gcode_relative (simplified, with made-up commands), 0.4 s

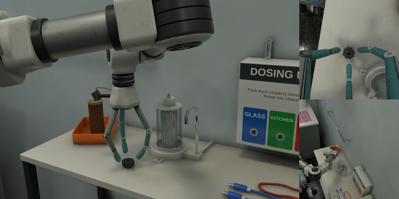R 412 -330 39, 0 0 -100, 94 -35 0, 52, tips 0 -33 199, 28 16 199, -28 16 199. Base. Camera -349 -748 456, 87 39 -28, 40 -91 -3

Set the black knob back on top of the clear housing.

G91 G1 X0.2 Y-0.3 Z-16.2 A0.0 B0.0 C0.0 S52.1
